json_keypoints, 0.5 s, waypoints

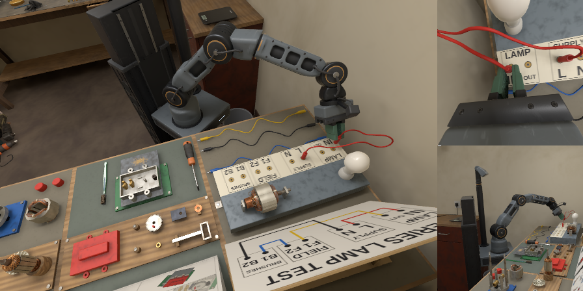R 672 125 105, 52 -32 -79, -55 -83 -3, 12. Base. Camera 677 -396 643, -42 40 -82, 76 65 -8
{"arm": {"points": [609.7, 163.4, 200.3, 680.8, 137.7, 105.8, 663.4, 111.5, 105.0]}, "base": [0.0, 0.0, 0.000]}

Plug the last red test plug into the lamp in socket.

{"arm": {"points": [609.7, 163.3, 198.3, 677.8, 133.2, 103.6, 666.4, 116.1, 103.1]}, "base": [0.1, 0.0, 0.001]}
